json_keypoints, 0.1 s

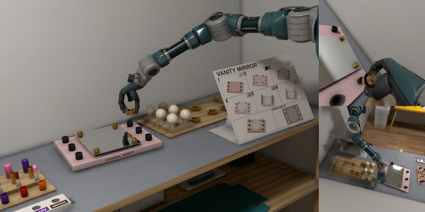R 440 -732 99, 0 0 -100, 38 -92 0, 41, tips 15 17 124, 24 73 126, 6 72 125, -10 43 56, -22 42 51. Base. Camera 1254 727 677, -52 -79 -32, -82 57 -7
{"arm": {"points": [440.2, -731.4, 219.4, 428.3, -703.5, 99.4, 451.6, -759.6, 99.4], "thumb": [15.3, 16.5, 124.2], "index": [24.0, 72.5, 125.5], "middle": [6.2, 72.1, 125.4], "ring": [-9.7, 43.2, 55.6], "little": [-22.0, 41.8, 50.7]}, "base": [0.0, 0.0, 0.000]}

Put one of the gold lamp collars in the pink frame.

{"arm": {"points": [451.1, -731.9, 201.0, 441.7, -711.0, 81.0, 459.5, -753.6, 81.0], "thumb": [15.9, 28.2, 122.3], "index": [22.8, 66.4, 123.8], "middle": [6.5, 66.5, 123.2], "ring": [-9.8, 42.5, 55.7], "little": [-21.6, 41.4, 51.0]}}
